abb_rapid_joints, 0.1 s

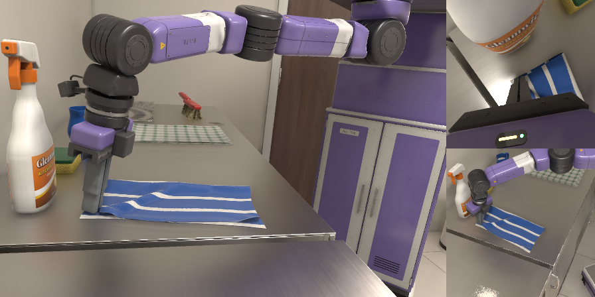R joints 32 90 -106 34 -87 77 -112, 1011 -247 918, 8 -17 -98, -91 -42 0, 2. Torso joints 407. Camera 1330 208 1182, -81 -52 -28, -56 83 8
MoveAbsJ [31.9,90.1,-105.6,33.9,-87.1,77.2,-112.1], vmax, fine, tool0;
g_MoveTo 2.2;
Set_torso [407.2];

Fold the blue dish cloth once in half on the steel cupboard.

MoveAbsJ [32.3,91.7,-105.7,35.6,-87.2,78.7,-110.6], vmax, fine, tool0;
g_MoveTo 0.9;
